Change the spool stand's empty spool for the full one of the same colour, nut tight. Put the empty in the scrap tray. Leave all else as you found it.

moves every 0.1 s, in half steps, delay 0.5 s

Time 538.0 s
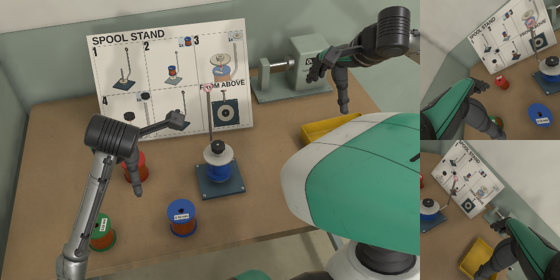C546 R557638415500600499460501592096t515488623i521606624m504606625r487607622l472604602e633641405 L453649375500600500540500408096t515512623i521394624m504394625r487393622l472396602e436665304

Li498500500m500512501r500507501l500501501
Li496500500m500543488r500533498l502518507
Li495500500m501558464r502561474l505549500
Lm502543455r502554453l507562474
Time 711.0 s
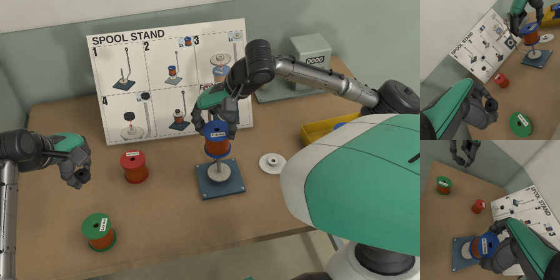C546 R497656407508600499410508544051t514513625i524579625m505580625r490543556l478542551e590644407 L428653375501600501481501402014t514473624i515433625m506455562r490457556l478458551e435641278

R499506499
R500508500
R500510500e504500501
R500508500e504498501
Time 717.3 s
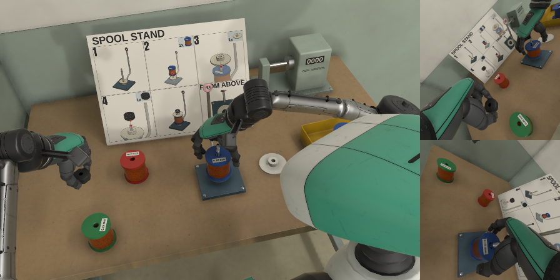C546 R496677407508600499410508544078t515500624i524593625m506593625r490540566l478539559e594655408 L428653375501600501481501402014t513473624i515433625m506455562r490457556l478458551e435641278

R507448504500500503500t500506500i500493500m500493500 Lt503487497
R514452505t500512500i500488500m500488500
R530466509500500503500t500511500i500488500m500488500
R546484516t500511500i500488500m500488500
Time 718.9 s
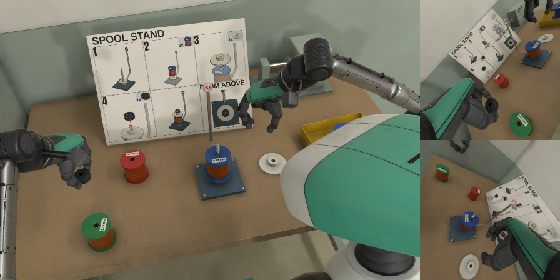C546 R523660415502600500410502544033t516524624i524571625m506572625r490540565l479539559e618653409 L428653375501600501481501402014t515473624i515433625m506455562r490457556l478458551e435641278

R510556501
R504556501
R501548501
R501542501
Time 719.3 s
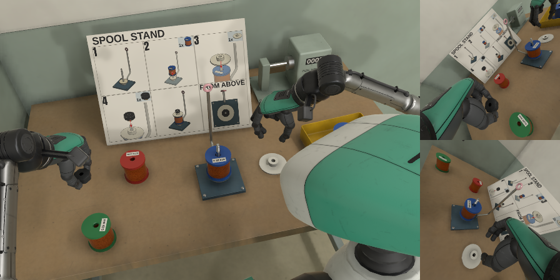C546 R531674417501600500410501544036t515521624i524573625m506572625r490540566l479539560e631661405 L428653375501600501481501402014t515473624i515433625m506455562r490457556l478458551e435641278

R503536500
R501532499
R500520500
R499508499
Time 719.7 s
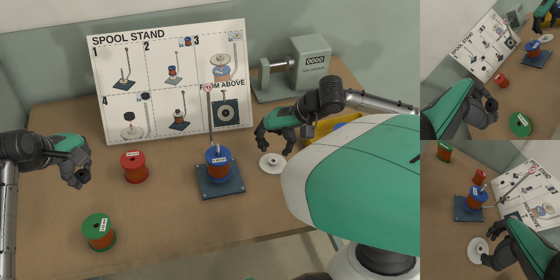C546 R532685418501600499410501544037t515521624i524573625m506573625r490540566l479539560e634665403 L428653375501600501481501402014t515473624i515433625m506455562r490457556l478458551e435641278

hold
hold
hold
R501500501
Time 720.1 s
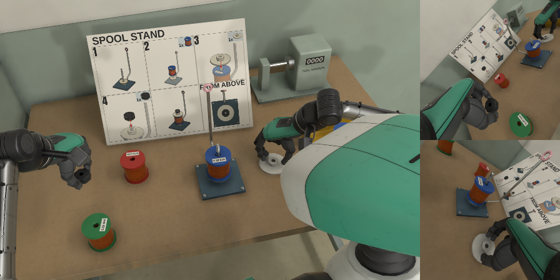C546 R532694418501600499410501544037t515521624i524573625m506573625r490540566l479539560e636668402 L428653375501600501481501402014t515473624i515433625m506455562r490457556l478458551e435641278

R503502500
R503502500
R501502501
hold
R500502500
R499502499
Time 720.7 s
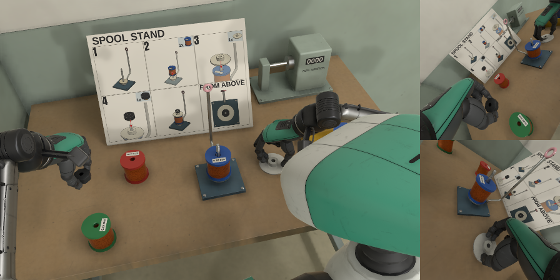C546 R532694418501600500410501544037t515521624i524573625m506573625r490540566l479539560e636668402 L428653375501600501481501402014t515473624i515433625m506455562r490457556l478458551e435641278

R499502499
R499502499
R500502500
R501502499
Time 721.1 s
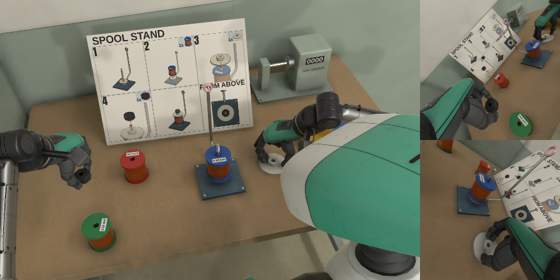C546 R533695418501600500410501544037t515521624i524573625m506573625r490540566l479539560e636668401 L428653375501600501481501402014t515473624i515433625m506455562r490457556l478458551e435641278

R503504500
R500500500
hold
Rt500499500
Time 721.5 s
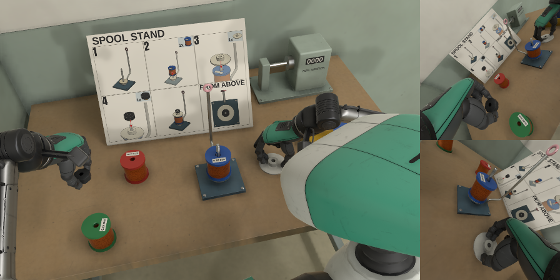C546 R532695418501600500410501544037t515521625i524573625m506573625r490540566l479539560e636669401 L428653375501600501481501402014t515473624i515433625m506455562r490457556l478458551e435641278

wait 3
Rt500502500i500499500m500499500
Rt500505500i500496500m500496500
hold
Rt500505500i500496500m500496500
R501500501t500505500i500496500m500496500
Rt500505500m500496500
Rt500505500i500496500m500501500
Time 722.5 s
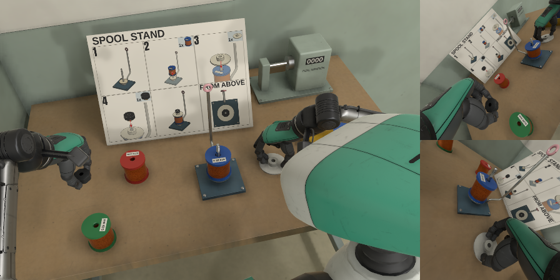C546 R532695418501600499410501544037t515521624i524573625m506572625r490540566l479539560e636669401 L428653375501600501481501402014t515473624i515433625m506455562r490457556l478458551e435641278

Rt500505500i500496500
Rt500505500i500496500
Rt500503500i500501500
Rt500505498i499498499m500497499r500500499l500500499
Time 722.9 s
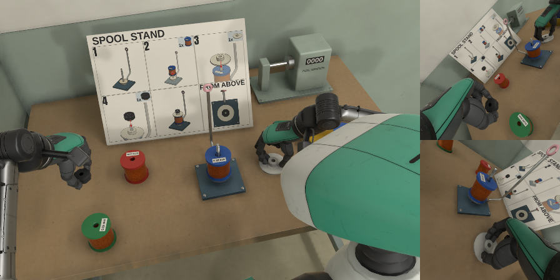C546 R532695418501600499410501544027t515526625i524567625m506568625r490540566l479539560e636669401 L428653375501600501481501402014t515473624i515433625m506455562r490457556l478458551e435641278

Rt501511497i499495499m500495499r500500497l500500497
Rt501514495i499492498m500493498
Rr500500497l501500497
Rt501514496i499492498m500494498r500500497l501501498
Rt501513496r500500497l501501498
Rr500500497l500500498
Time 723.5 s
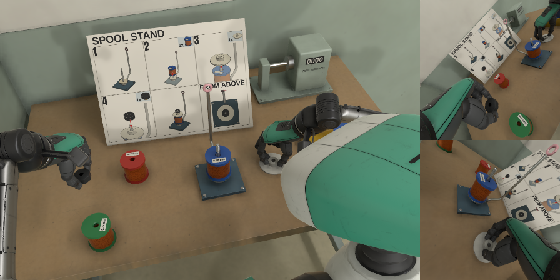C546 R533695418501600499410501544020t515531625i524565625m506568625r490540566l479539559e636669401 L428653375501600501481501402014t515473624i515433625m506455562r490457556l478458551e435641278

hold
Rr500501497l500500498
hold
hold
Rr499501498l500501498
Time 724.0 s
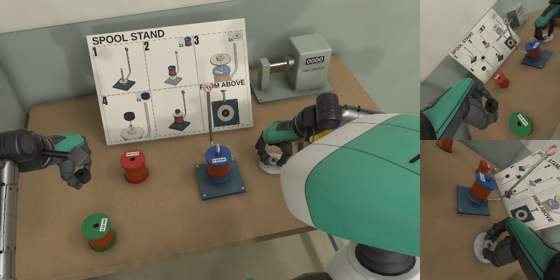C546 R532695418501600500410501544018t515532624i524564625m506567625r490540561l479540555e636669401 L428653375501600501481501402014t515473624i515433625m506455562r490457556l478458551e435641278

R500502500
hold
Rr500502499l500501499
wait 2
R500492497
R500482497
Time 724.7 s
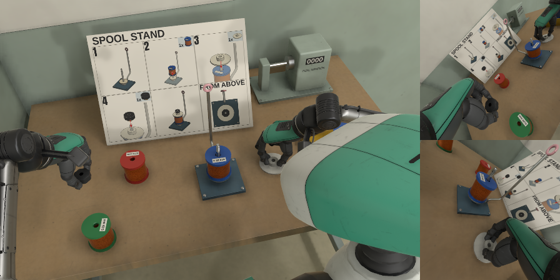C546 R532695418500600500410501544018t515532624i524563625m506567625r490542556l478541551e636669401 L428653375501600501481501402014t515473624i515433625m506455562r490457556l478458551e435641278

R501472499
R503466500
R500462500
R500460500
R500454500
R500450500
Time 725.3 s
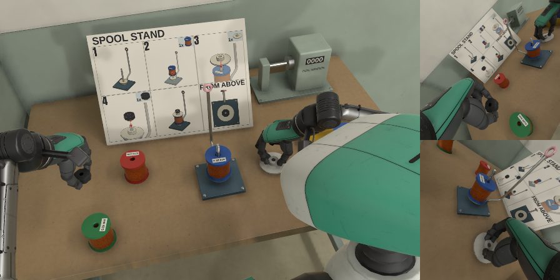C546 R532694418501600499410501544018t515532624i524564625m506567625r490543556l478542550e636668402 L428653375501600501481501402014t515473624i515433625m506455562r490457556l478458551e435641278

R497448500
R493450499
R487450496
R483450492
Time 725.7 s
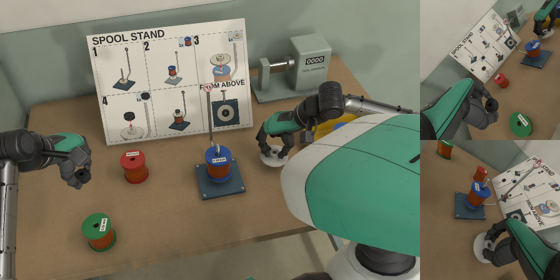C546 R533686418501600500410501544018t515532624i524564625m506567625r490543556l478542550e635666403 L428653375501600501481501402014t515473624i515433625m506455562r490457556l478458551e435641278

R479450491
R474452489e466472512
R470452488
R467454488
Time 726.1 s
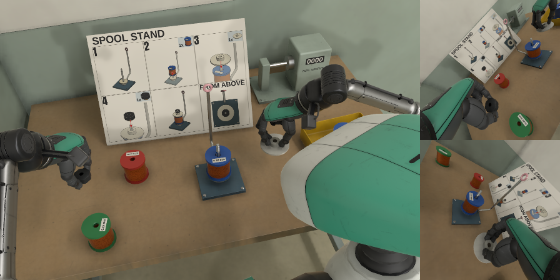C546 R532676418501600500410501544018t515532624i524564625m506567625r490543556l478542550e631662405 L428653375501600501481501402014t515473624i515433625m506455562r490457556l478458551e435641278

R464466488
R460480487
R453490485501500501500
R447496483
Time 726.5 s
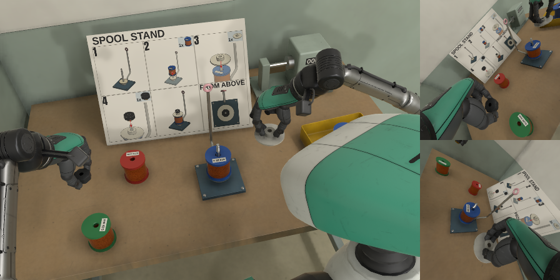C546 R527665416501600499410501544018t515532624i524564625m506567625r490543556l478542550e624657408 L428653375501600501481501402014t515473624i515433625m506455562r490457556l478458551e435641278

R447498483
R452496484
R453496485
R454498487
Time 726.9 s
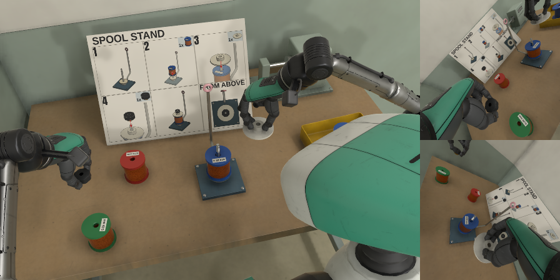C546 R520658414501600499410501544018t515532624i524564625m506567625r490543556l478542550e614652409 L428653375501600501481501402014t515473624i515433625m506455562r490457556l478458551e435641278

R457500490
R464502491
R474508492t502513496m500494498e483494498
R484512493
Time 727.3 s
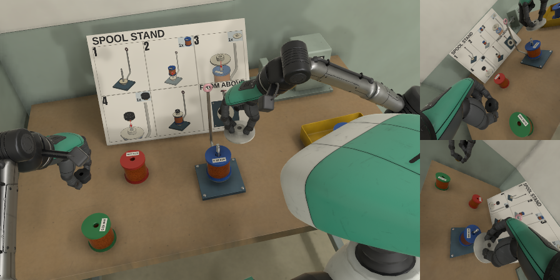C546 R508657410501600500410501544018t515532624i524563625m506567625r490543556l478542550e604650410 L428653375501600501481501402014t515473624i515433625m506455562r490457556l478458551e435641278

R493516496
R497518497
hold
R500502500
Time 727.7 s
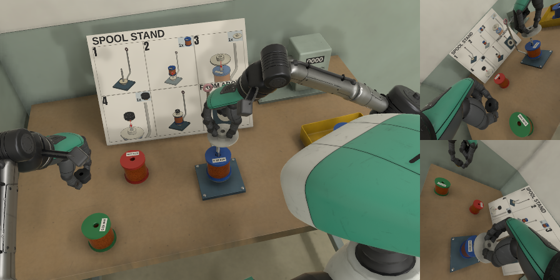C546 R499657408501600500410501544018t515532624i524563625m506567625r490543556l478542550e595649409 L428653375501600501481501402014t515473624i515433625m506455562r490457556l478458551e435641278

hold
hold
R501500499
R503502497
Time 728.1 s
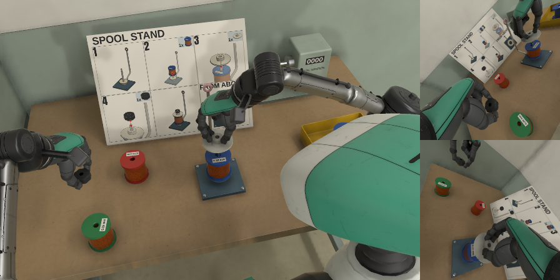C546 R497661407500600500410500544018t516532624i524563625m506567625r490543556l478542550e594649409 L428653375501600501481501402014t515473624i515433625m506455562r490457556l478458551e435641278

R504504498
hold
R501502499
R500504500
R500506500
R500508500
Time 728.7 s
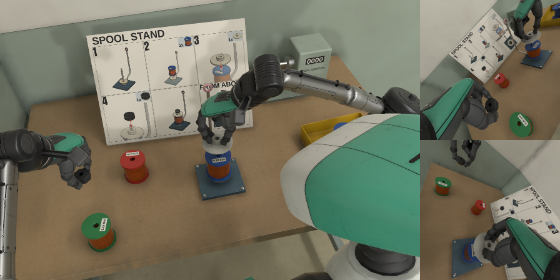C546 R497661407500600500410500544018t516532624i524563625m506567625r490543556l478542550e595650409 L428653375501600501481501402014t515473624i515433625m506455562r490457556l478458551e435641278

R500508500
R501508499 Lt503487497
R501508499t501512497i498492497
R500508500
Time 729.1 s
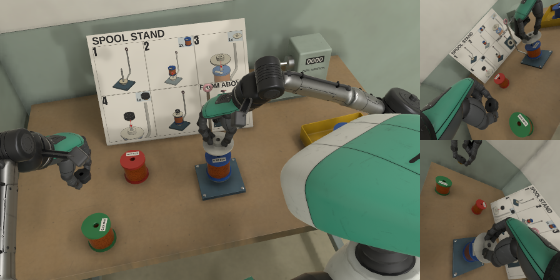C546 R497662407500600500410500544018t516532624i524563625m506567625r490543556l478542550e595651409 L428653375501600501481501402014t515473624i515433625m506455562r490457556l478458551e435641278

R499508501
R500508500t501511497i499494498m500496499
R503510500t500509497i500495498m500497499
R501510499i500495499 Lt500487497
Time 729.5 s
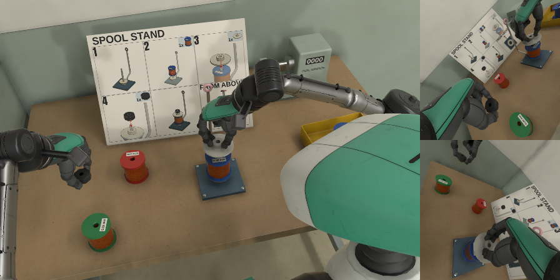C546 R497664407500600500410500544018t516532624i524563625m506567625r490543556l478542550e596652409 L428653375501600501481501402014t515473624i515433625m506455562r490457556l478458551e435641278

R501508499
R501508499
R500508500
R500510500
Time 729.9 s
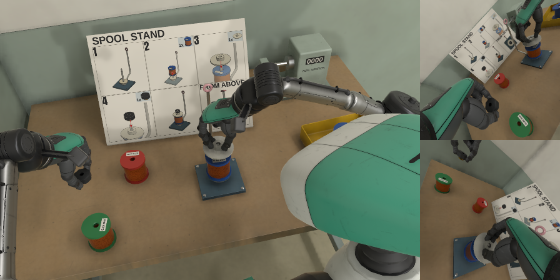C546 R497666407500600500410500544018t516532625i523563625m506566625r490543556l478542550e596653409 L428653375501600501481501402015t517474624i515433625m506455562r490457556l478458551e435641278

R500496500t501510497i498494498m500494498
hold
hold
hold
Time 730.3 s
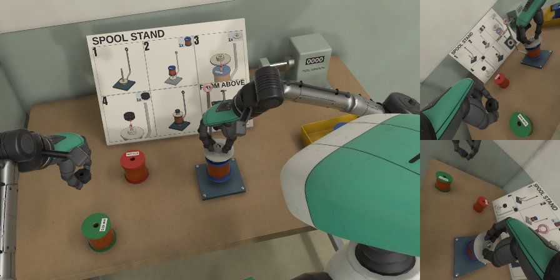C546 R497668407500600500410500544018t515532624i524563625m506567625r490543556l478542550e597654409 L428653375501600501481501402015t516474624i515433625m506455562r490457556l478458551e435641278

hold
hold
R501500499
hold
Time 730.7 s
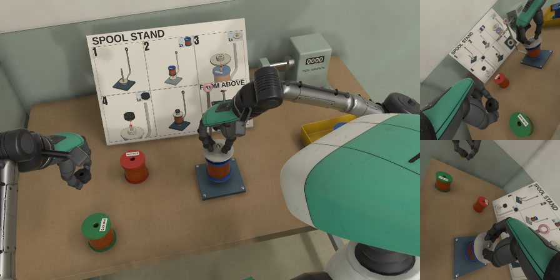C546 R497668407500600500410500544018t515532624i524563625m506567625r490543556l478542550e596654409 L428653375501600501481501402015t516474624i515433625m506455562r490457556l478458551e435641278

hold
R500500500
R500502500
R501504499 Lt500487497
R501506499t500511497i499494498
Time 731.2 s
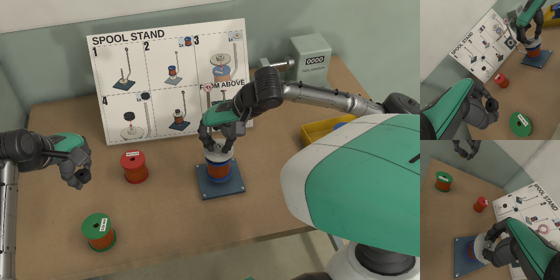C546 R497668407500600500410500544018t515532624i523563625m506566625r490543556l478542550e596654409 L428653375501600501481501402015t516474624i515433625m506455562r490457556l478458551e435641278

R501506499t501512497i499493498
R500506500m500494498
R499506499
R499504499
R500504500t501513496
R500504500
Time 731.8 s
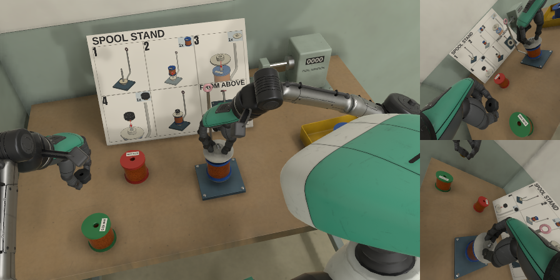C546 R497669407500600500410500544018t515532624i523563625m506566625r490543556l478542550e596654409 L428653375501600501481501402015t515474624i515433625m506455562r490457556l478458551e435641278

R501504499
hold
R503502500
R501504501
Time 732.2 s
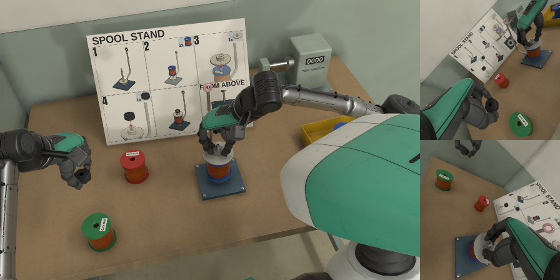C546 R497671406500600500410500544018t515532624i523562625m506566625r490543556l478542550e596655409 L428653375501600501481501402015t515474624i515433625m506455562r490457556l478458551e435641278

R500506500
R500500500
hold
hold
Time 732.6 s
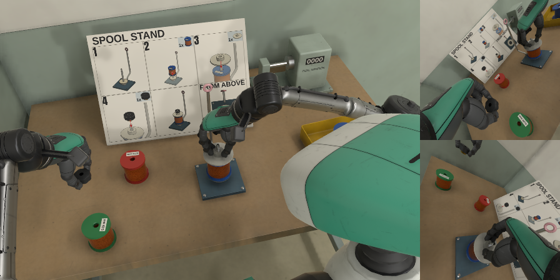C546 R497671406500600500410500544018t515532624i523563625m506566625r490543556l478542550e597656409 L428653375501600501481501402015t515474624i515433625m506455562r490457556l478458551e435641278

hold
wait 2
Rt500510497i499494498m500495498
Rt500504499i500497499m500498499
Rt500499500i500501500m500501500
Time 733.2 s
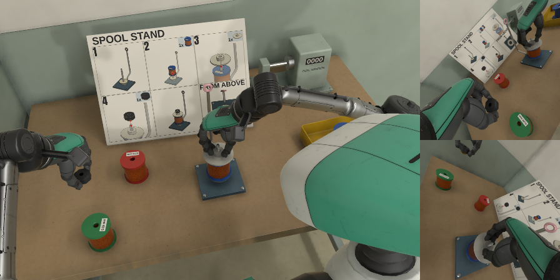C546 R497671406500600500410500544018t515532624i523563625m506566625r490543556l478542550e597656409 L428653375501600501481501402015t515474624i515433625m506455562r490457556l478458551e435641278

Rt500499500m500501500
Rt500498500i500502500m500502500
Rt500498500i500502500m500502500
Rt500495500i500505500m500504500
Rt500489500i500507500m500506500r500499502l500499501
Rt500488500i500506500m500504500r500498506l500499504
Rt500489500i500504500m500501500r500498504l501498507
Rt500493500r500498506
Rt500498500r500499505l500500502
Rt500503500l500500502
Rt500504500r500500502
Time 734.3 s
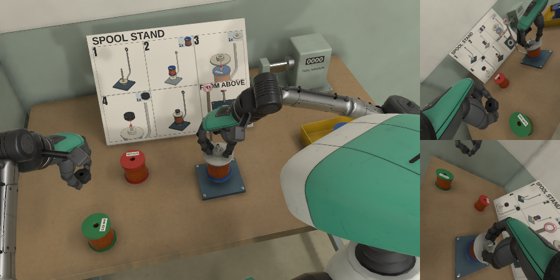C546 R497671407500600500410500544033t515524624i524570625m506573625r490542557l478541551e597656409 L428653375501600501481501402015t515474624i515433625m506455562r490457556l478458551e435641278

Rt500504500i500501500r500500501 Lt500487497
R500498500t500503500i500499500m500499500l501499501
R500490500t500508499i499496500m500496500r500500499l501499499
R500478500t501513498i499493499m500494499r500500497l500500497
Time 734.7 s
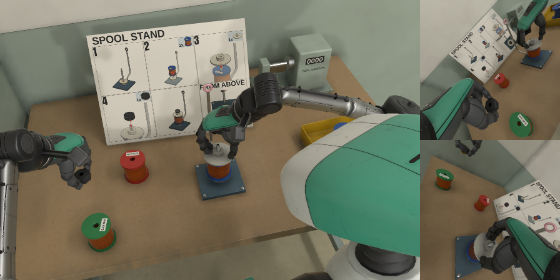C546 R497671407500600500410500544042t515516624i524573625m506573625r490540563l478540557e597656409 L428653375501600501481501402015t515474624i515433625m506455562r490457556l478458551e435641278

R503466500t500499500i500502500m500501500r500500501l500500501
R503458500m500504501l500500502
R504454501r500500502l500500502
R507452504l500500501
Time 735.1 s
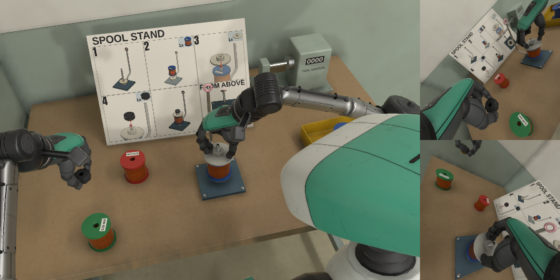C546 R497671407500600500410500544037t515520624i524572625m506573625r490540566l479539559e597656409 L428653375501600501481501402015t515474624i515433625m506455562r490457556l478458551e435641278

R521464507
R538476509
R553486514
R561494517
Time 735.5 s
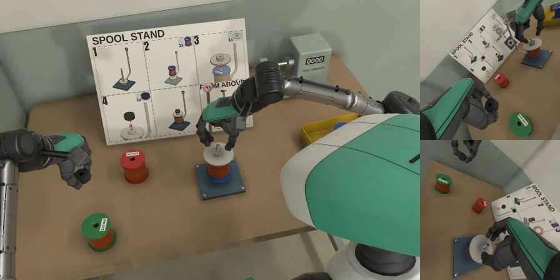C546 R497664407500600500410500544035t515522624i523573625m506573625r490540566l479539559e596653409 L428653375501600501481501402015t514474624i515433625m506455562r490457556l478458551e435641278

R563496518
R564496517e558504500
R565496516e561504497
R565496516e561506494
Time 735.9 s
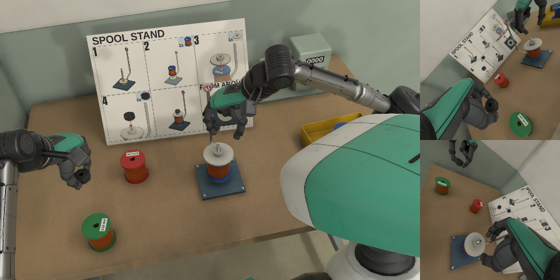C546 R503657409500600500410500544037t515521624i524573625m506573626r490540566l478539560e598650409 L428653375501600501481501402015t514474624i515433625m506455562r490457556l478458551e435641278

R565498516
R565500516
R564500514
R561498514
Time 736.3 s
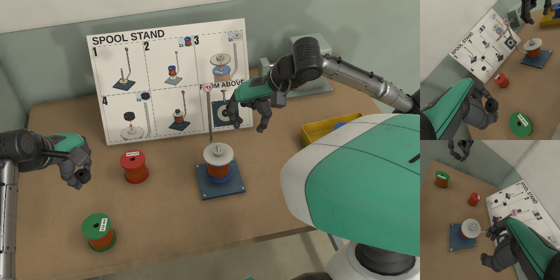C546 R517656412500600500410500544037t515521624i524573625m506573626r490540566l478539560e610651410 L428653375501600501481501402015t514474624i515433625m506455562r490457556l478458551e435641278

R557496513
R553496512
R548500510
R544502509
